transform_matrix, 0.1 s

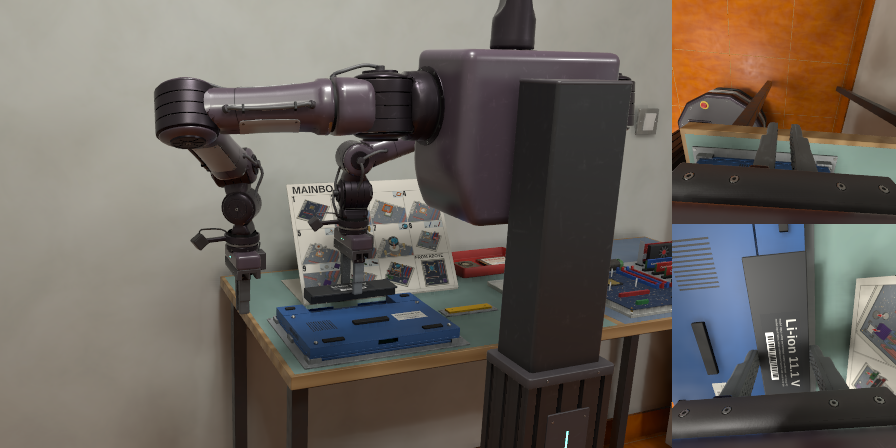R 412 125 79, 0 0 -100, 100 0 0, 57. L 356 386 78, 0 0 -100, 100 0 0, 14. Base. Camera -911 690 570, 90 -36 -24, -36 -93 2
right matrix: -0.003 1.000 0.002 0.412 1.000 0.003 -0.001 0.125 -0.001 0.002 -1.000 0.079; gripper: 0.057
left matrix: 0.003 1.000 0.000 0.356 1.000 -0.003 0.002 0.386 0.002 0.000 -1.000 0.078; gripper: 0.014
base: 0.000 0.000 0.000

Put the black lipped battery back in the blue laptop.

right matrix: -0.002 1.000 0.003 0.412 1.000 0.002 -0.002 0.125 -0.002 0.003 -1.000 0.074; gripper: 0.047
left matrix: 0.002 1.000 0.000 0.356 1.000 -0.002 0.001 0.387 0.001 0.000 -1.000 0.078
